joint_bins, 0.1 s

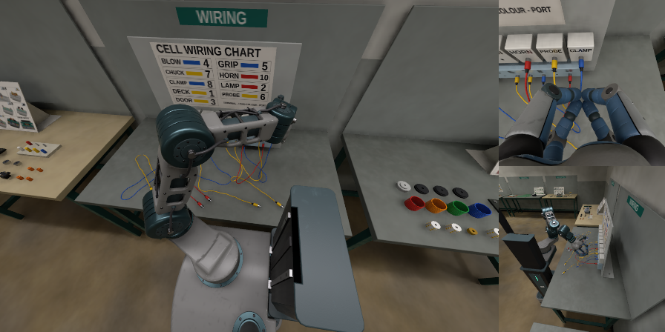R joints 27 120 20 90 -41 39 115, -94 -489 253, -1 -62 -79, -68 58 -45, 8, tips 0 -14 157, 13 0 157, 0 14 157, -13 0 157. Torso joints 591. Base. Head -83 52. Camera -52 88 736, 8 -62 -78, -99 -12 0

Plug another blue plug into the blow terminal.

128 128 128 128 128 128 128 15 128 128 128 128 128 128 128 128 128 128 128 128 128 136 128 128 128 128
